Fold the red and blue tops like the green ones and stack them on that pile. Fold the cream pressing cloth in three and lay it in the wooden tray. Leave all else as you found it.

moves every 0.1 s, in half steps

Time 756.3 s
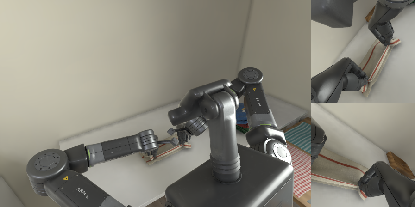C531 R525659418499600506475494597000t512541624i521545624m503548626r487547622l472549609e597584426 L491659399501600506499506400000t515456624i521449626m504450625r488453621l472451609e423600330

hold
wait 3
R501502497 L501502497
R500506496 L500506496
R500510496501500502500 L502510495
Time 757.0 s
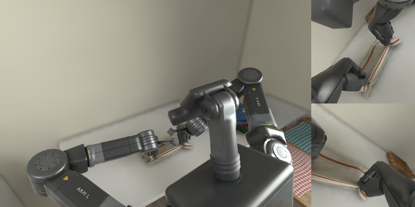C531 R525660418499600506475494597000t512543623i521544623m503548626r487547622l472549609e596584426 L491660398501600506499506400000t515456624i521449626m504450625r488453621l472451609e423600330

R500512496 L502514495499502503500
R502514495e490506503 L502516495
R502516495e488504502 L502516495
R502516495 L502514495
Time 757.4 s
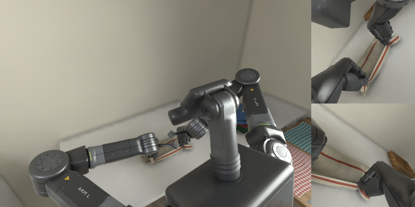C531 R525663417498600506476494597000t512543623i521544623m503549626r487547622l472549609e595585427 L492663398500600506498506400000t515456624i521449626m504450625r488453621l472451609e423602330

R502516495 L502516495e499506503
R503512496 L500512496
R503508496 L501508497
L501504497
